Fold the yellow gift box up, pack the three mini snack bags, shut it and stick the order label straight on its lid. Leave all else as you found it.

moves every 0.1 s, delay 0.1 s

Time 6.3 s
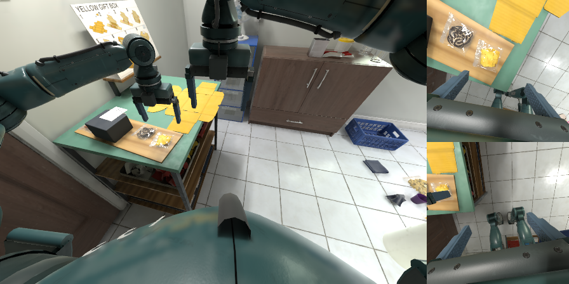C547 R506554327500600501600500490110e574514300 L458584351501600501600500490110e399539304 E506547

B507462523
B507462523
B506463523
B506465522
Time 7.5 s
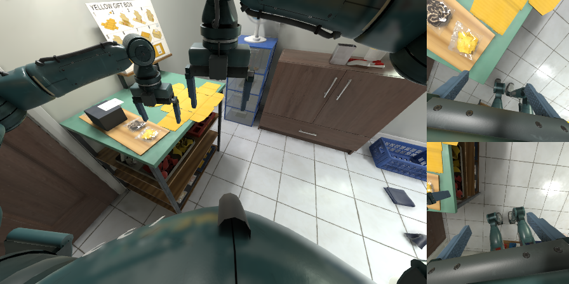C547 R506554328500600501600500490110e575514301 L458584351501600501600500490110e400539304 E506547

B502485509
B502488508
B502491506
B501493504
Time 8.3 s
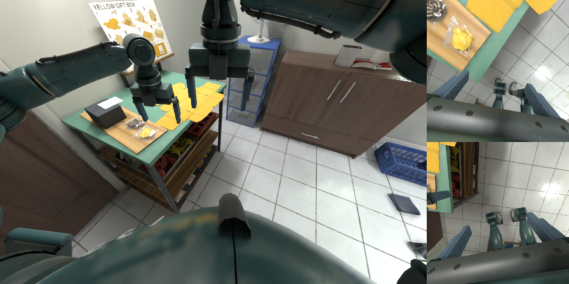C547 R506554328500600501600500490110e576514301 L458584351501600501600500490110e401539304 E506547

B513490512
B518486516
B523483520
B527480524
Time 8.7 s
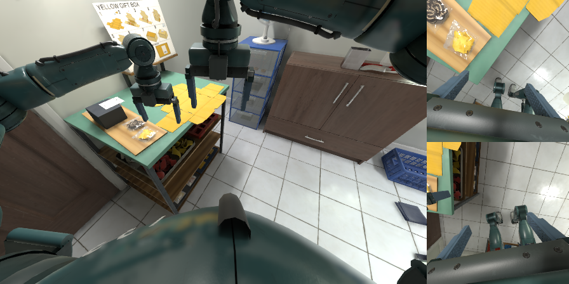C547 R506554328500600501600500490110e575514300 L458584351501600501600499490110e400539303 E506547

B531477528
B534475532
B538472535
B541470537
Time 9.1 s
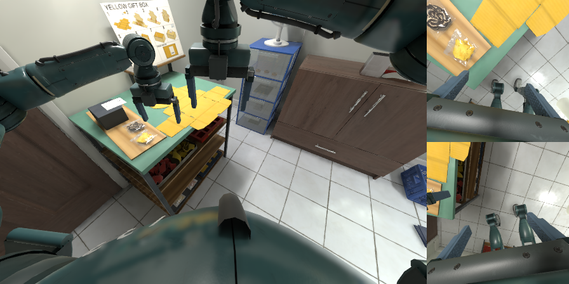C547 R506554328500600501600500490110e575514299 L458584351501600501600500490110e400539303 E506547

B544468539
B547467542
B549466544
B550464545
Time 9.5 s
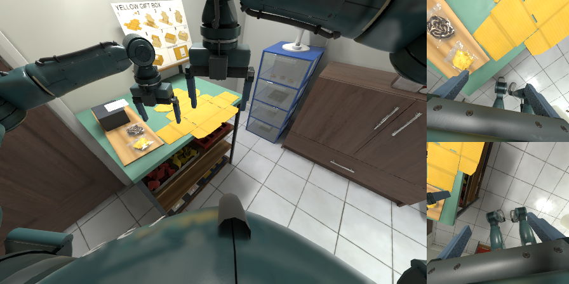C547 R506554328500600501600500490110e575514298 L458584351501600501600500490110e400539303 E506547

B551463546
B553463547
B553463547
B553463547
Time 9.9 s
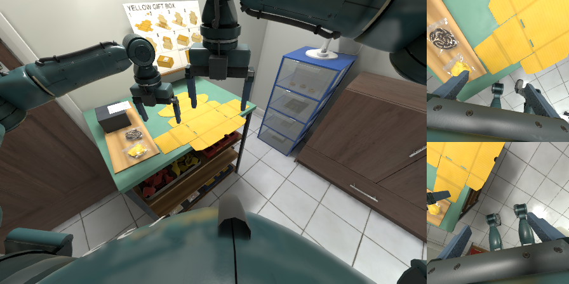C547 R506554328500600501600500490110e574514298 L458584351501600501600500490110e399539303 E506547

B552463547
B551464546
B549465544
B547466542
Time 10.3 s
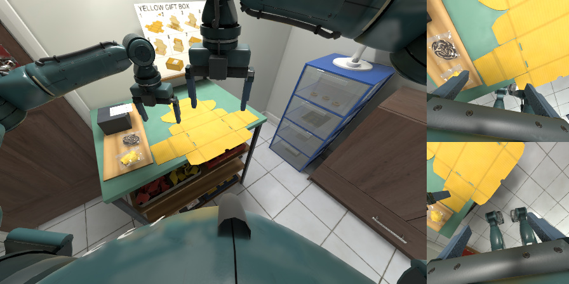C547 R506554327500600501600500490110e574514298 L457584351501600501600500490110e399539303 E506547

B545468540
B542470538
B539472536
B536474533
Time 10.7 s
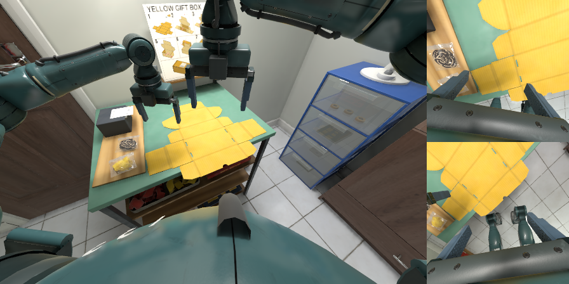C547 R506554327500600501600500490110e575514298 L458584351501600501600500490110e400539303 E506547

B532476529
B528479525
B523482521
B519486517
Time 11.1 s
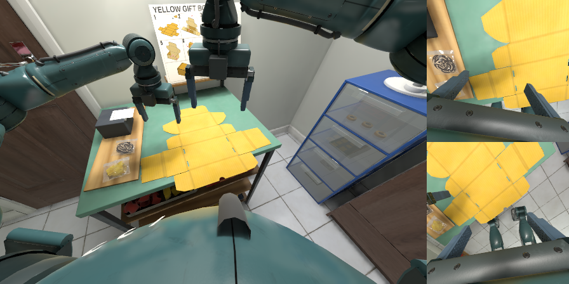C547 R506554327500600501600500490110e575514300 L457584351501600501600500490110e400539303 E506547

B515489514
B510493510
B505496505
hold
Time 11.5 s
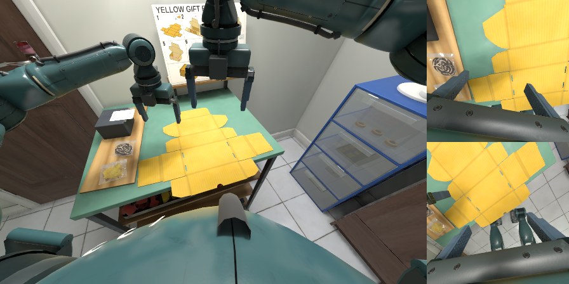C547 R506554327500600501600500490110e575514301 L457584351500600501600500490110e400539303 E506547

hold
hold
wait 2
B503502501
B510508502
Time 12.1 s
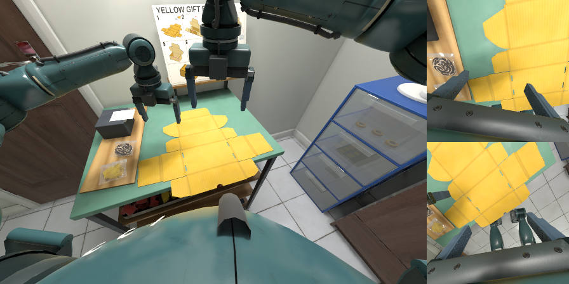C547 R506554327500600501600500490110e575514301 L458584351501600501600500490110e400539304 E506547

B518513504
B519514505
B512508503
hold
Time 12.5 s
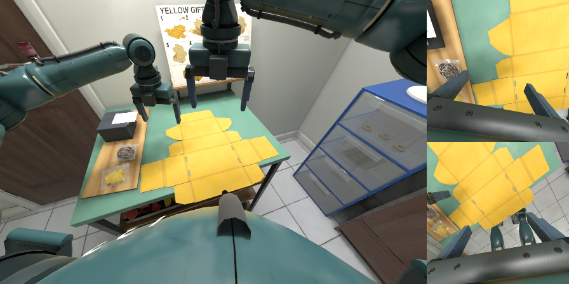C547 R506554327500600501600500490110e576514301 L458584351501600501600499490110e401539303 E506547

hold
hold
hold
hold
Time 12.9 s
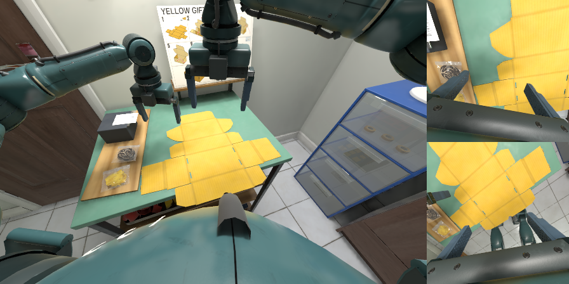C547 R506554327500600501600500490110e575514301 L458584351501600501600500490110e400539304 E506547

hold
R507502494497504505460 L502501494500499500460
R514504487493508510460 L504503487500497500460
R521503479487514516460 L508505476500495500460
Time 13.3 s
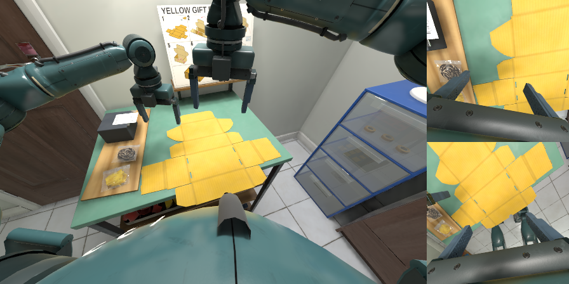C547 R508555326495600498599505486102e578514301 L458584350501600501600499492102e401539303 E506547

R522500474483519520460 L511507468500493500460
R520495473479523522460 L512509463500493500460
R515490475477524522460 L512509461499492500460
R508485481475525521460 L512509461499492500460
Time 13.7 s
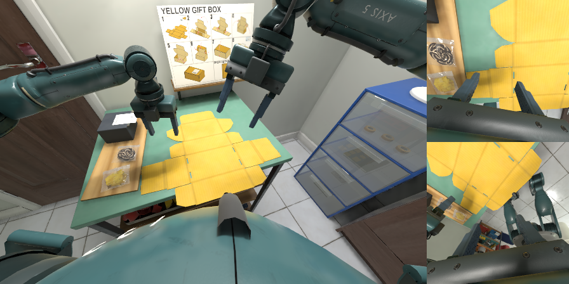C547 R516554315463591479586525455066e599524296 L463587336500600501600500501066e397541301 E506547

R502480486473525520460e531519480 L512509462499492500460
R497477492472525518460e523514483 L513509462499492500460
R495474498472524516460 L512510464499492500460e501502501
R492473504471524515465 L510515473499494500465e502502502
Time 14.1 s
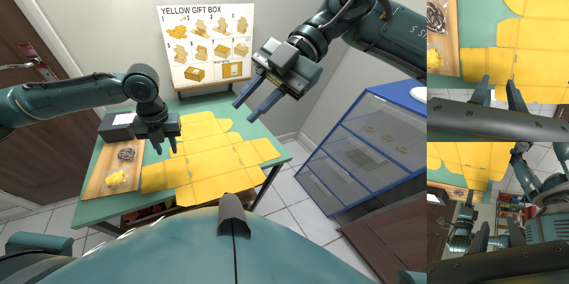C547 R517545310431565468555519419030e613533288 L468591319500600500599500514030e396543300 E506547

R491472509470523515500 L507520483500496500500e503507502
R491473515469523514500 L504524494e504510502
R491474520469522513500 L502526502
R491477524468522513500 L501521504
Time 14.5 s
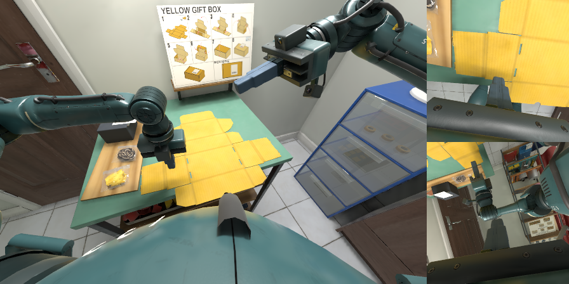C547 R513533315410534474523487404000e618537284 L471600314500600500598500519000e397545301 E506547

R491479528467521512500 L500514503
R493483531467520511500 L500507502
R494486534466520511500e501499499
R496491537466520510500e501496499 L500500500
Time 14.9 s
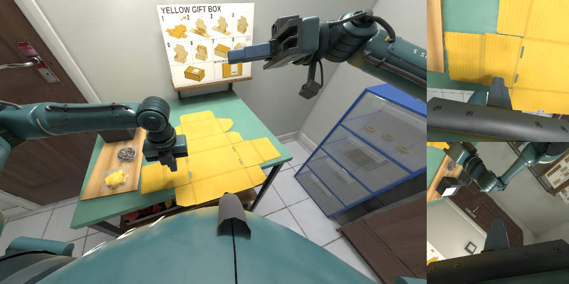C547 R510524327401509493501443418000e619540283 L471605315500600500598500519000e397548301 E506547

R497496538466520510500e499493500
R498502539466520509500e498492501
R500506540465520509500
R503511539465519509500
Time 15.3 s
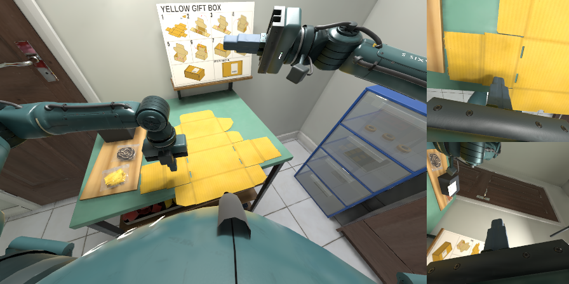C547 R508523344402498521493410458000e618537283 L471605315500600500598500518000e397548301 E506547

R504519538465519508500
R505524536466520508500
R507528533466520507500
R509533530466520507500
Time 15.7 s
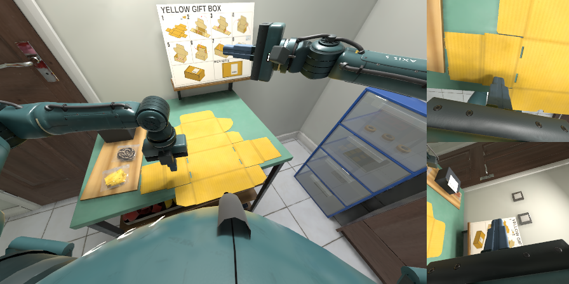C547 R510532360412504548500400510000e616530284 L471605315500600500598500519000e397548301 E506547

R511536527466521506500
R512542522466522506500
R513544517466523505500
R514547511466523504500
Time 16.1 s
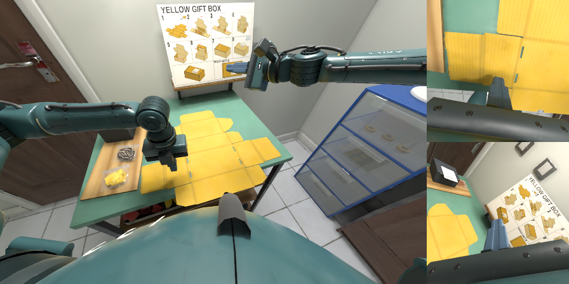C547 R515548371429526565520418554000e610518286 L471605315500600500598500518000e397548301 E506547

R516548506467523504500
R517550499467524503500
R517547494469524502500e452462504
R514534493477519501500e460472503
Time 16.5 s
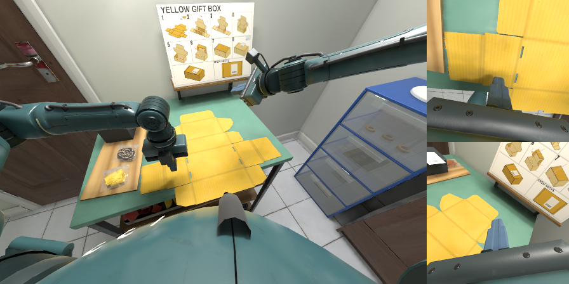C547 R522569372450555567547453575000e596503288 L471605315500600500598500518000e397548301 E506547

R511523493484514500500e478488502
R508519492488511499500e489497502
R506518491488509500500e494501503
R506518491488509500500e501506504
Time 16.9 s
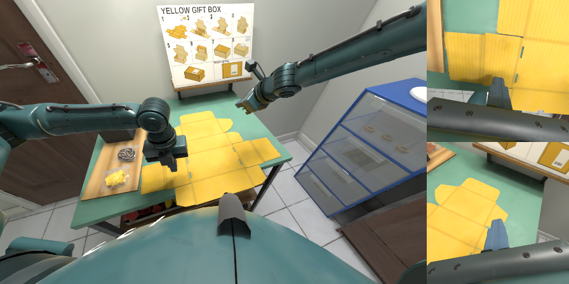C547 R527580369463570561563470572000e585497289 L471606315500600500598500518000e397548301 E506547

R511525485483514500500e512517507
R515534475476522499500e520528510
R518538466471526497500e521534511
R518536460470527496500e518535511
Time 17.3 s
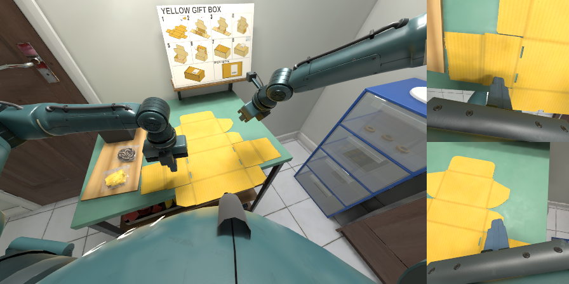C547 R532592361478586545579489560000e589503292 L471605315500600500598500518000e397548301 E506547

R516530456471526495500e512531509
R514524455473525494500e507526508
R510516462477520494500e503519506
R506509473484514495500
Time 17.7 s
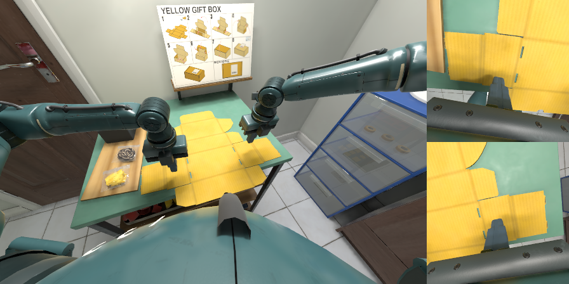C547 R539604342496599512596501528000e595516295 L471606315500600500598500518000e397548301 E506547

R503505484491508497500
hold
hold
R500500500
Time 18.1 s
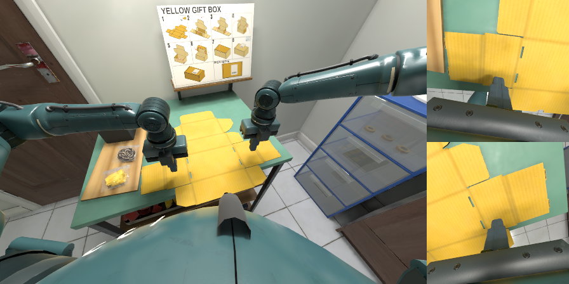C547 R540605337500600500598500518000e595519297 L471606315500600500598500519000e397548301 E506547

hold
R500506500 L500506500
R500515500 L500515500
R500522500 L500522500
R500525500 L500525500
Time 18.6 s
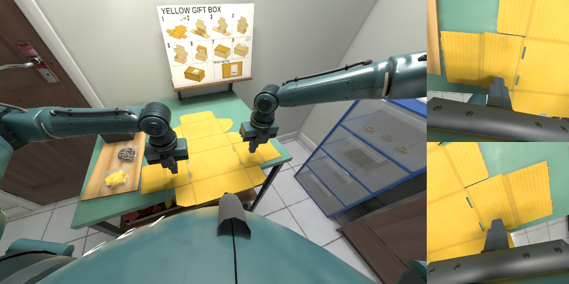C547 R540610337500600500598500518000e594520297 L471610315500600500598500518000e397550301 E506547

R500521500 L500521500
R500515500 L500514500
R500508500 L500508500500500500500
hold
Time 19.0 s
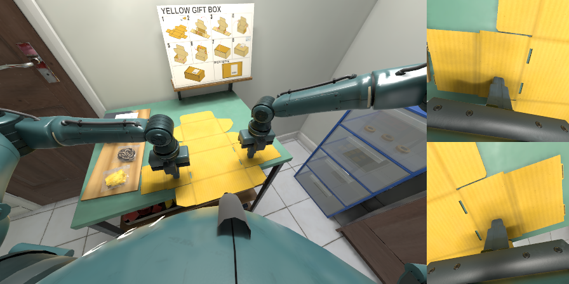C547 R540617337500600501598500518000e593525299 L471617315500600501598500519000e398554301 E506547

R501504500499500500500
hold
hold
R502504499500501500500 L501504504499501500500
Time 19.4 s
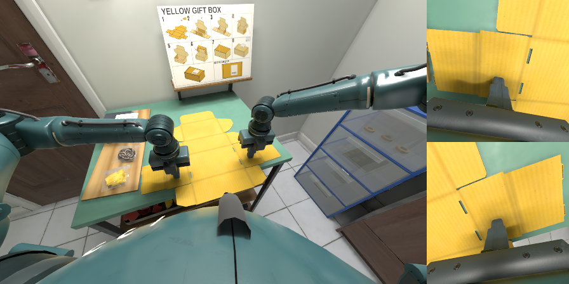C547 R540617337500600500598500518000e593526300 L471617315500600501598500519000e398554301 E506547

R505504499500503500500 L501504510499503500500
R508504498499505500500 L503504520500504500500
R511504498499506499500 L504504527500506500500
R511504497499506499500e510505496 L504504530500507500500
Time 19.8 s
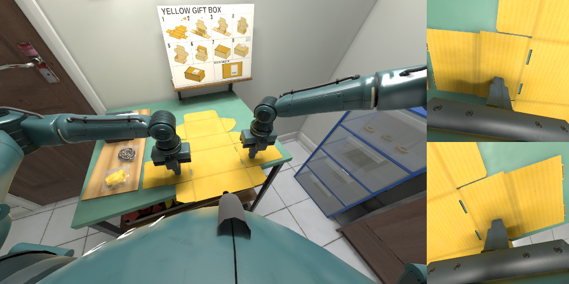C547 R542617337500600500599500513000e595525299 L472617320500600500599500514000e399554302 E506547

R511504497499506500500e511508496 L504504531500506500500
R510504498499507500500e512507495 L505504531501506500500
R510504498500507500500e511506495 L506504530501507500500
R509504498500506499500 L507505530500507500500
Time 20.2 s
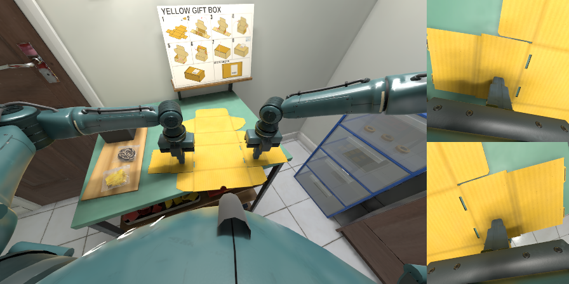C547 R546617336500600500600500504000e599527297 L474617332500600500600500504000e404553305 E506547

R508504497499506499500 L508505529500506500500
R507504497499507500500 L508505529500506500500
R507504498499506500500 L508505528501506500500
R506504498499505499500 L507505523501505500500
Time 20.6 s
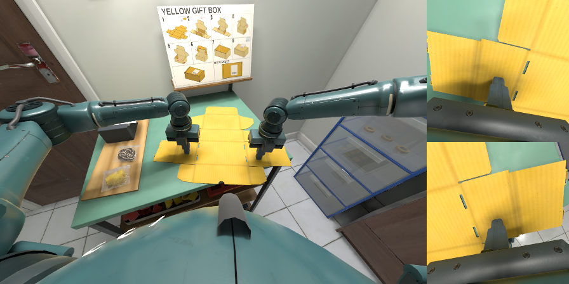C547 R548617335499600501600501494000e602528296 L477617344500600499600500494000e411554309 E506547

R505504498499504499500 L505505517500504500500
R503504499 L502505510
hold
hold
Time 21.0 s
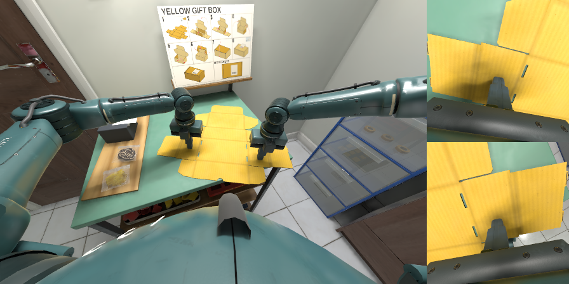C547 R549617335500600500600500490000e602528295 L479617350500600499599500490000e415554312 E506547

R502498498 L499498499e498494500
R503492494499501500500 L496492495500501501500
R505490483 L489490479
R506493471 L483494462
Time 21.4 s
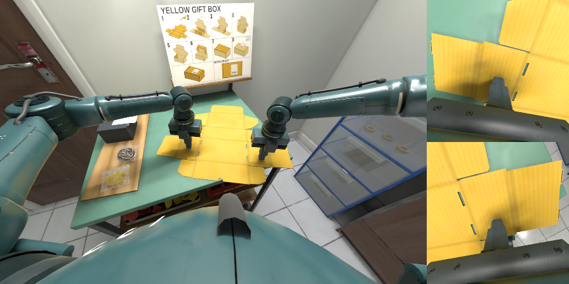C547 R550615333500600499599500489000e603526294 L477615347499600500599501489000e414552311 E506547

R508497464e522500483 L479498454
R508500465e522505483 L479500455
R506505474 L485504467
R503510486 L492509481
